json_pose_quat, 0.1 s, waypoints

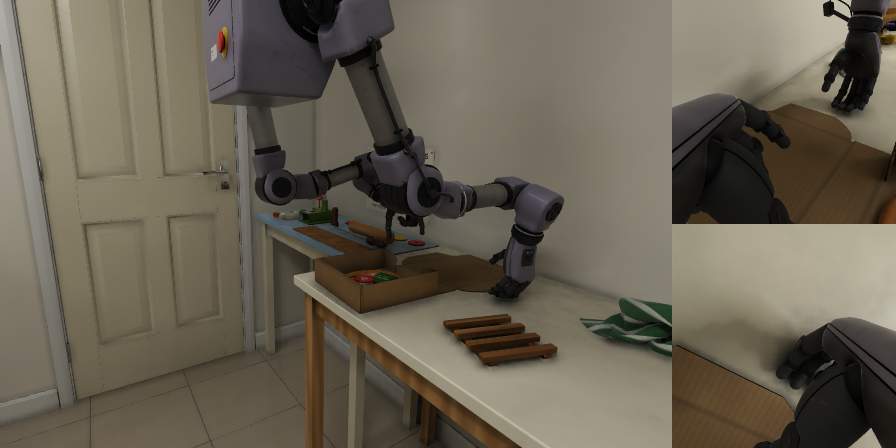R 543 -168 49, 12 81 -57, -8 -56 -82, 60, tips 15 9 124, 24 84 125, 5 84 126, -14 85 122, -36 85 110. L 451 91 113, -18 -46 -87, -83 55 -12, 54, tips 15 1 124, 25 -93 126, 5 -43 74, -11 -40 66, -27 -38 60. Base. Camera -250 -736 370, 48 85 -22, 87 -49 2
{"right": {"position": [0.543, -0.168, 0.049], "rotation": [0.464, -0.883, 0.065, -0.034], "gripper": 0.060, "thumb": [0.015, 0.009, 0.124], "index": [0.024, 0.084, 0.125], "middle": [0.005, 0.084, 0.126], "ring": [-0.014, 0.085, 0.122], "little": [-0.036, 0.085, 0.110]}, "left": {"position": [0.451, 0.091, 0.113], "rotation": [0.190, 0.447, -0.858, 0.168], "gripper": 0.054, "thumb": [0.015, 0.001, 0.124], "index": [0.025, -0.093, 0.126], "middle": [0.005, -0.043, 0.074], "ring": [-0.011, -0.040, 0.066], "little": [-0.027, -0.038, 0.060]}, "base": [0.000, 0.000, 0.000]}

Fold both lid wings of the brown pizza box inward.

{"right": {"position": [0.544, -0.169, 0.049], "rotation": [0.467, -0.881, 0.066, -0.039], "gripper": 0.059, "middle": [0.005, 0.085, 0.126], "ring": [-0.014, 0.084, 0.122]}, "left": {"position": [0.416, 0.088, 0.123], "rotation": [0.250, 0.530, -0.782, 0.212], "thumb": [0.015, -0.001, 0.125]}}
